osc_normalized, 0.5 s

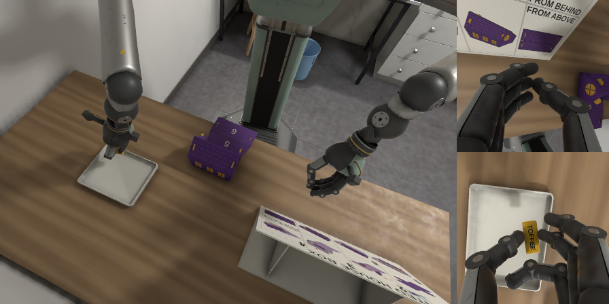R 630 -395 881, 3 -39 -92, -100 -7 0, 15, tips 0 -20 144, 23 23 147, 0 13 147, -23 -21 98. L 612 200 958, 38 -34 -86, -15 -94 30, 0, tips 0 8 145, 23 -2 146, 0 -7 148, -23 -5 146. Camera 942 29 1577, -50 -10 -86, -28 96 5

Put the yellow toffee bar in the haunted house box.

[-0.102, 0.221, 0.102, 0.011, 0.014, 0.167, 0.99, 0.000, 0.000, 0.000, 0.000, 0.000, 0.000, 0.000, 0.000, 0.000, 0.000, 0.000, 0.000, 0.001, -0.002, 0.000, 0.000, 0.000, 0.000, 0.99, 0.000, 0.000, 0.000, 0.000, 0.000, 0.000, 0.000, 0.000, 0.000, 0.000, 0.000, 0.000]
